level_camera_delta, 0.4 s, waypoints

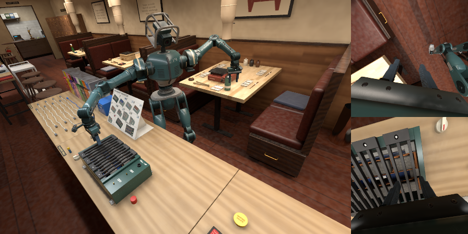R -558 669 837, 0 100 0, -73 0 68, 50. L 445 592 1428, 0 100 1, -100 0 -6, 52. Base. Camera 814, -5 54 84, 100 9 0

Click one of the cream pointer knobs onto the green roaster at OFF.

R418514611500478500479 L500500500 B500500500
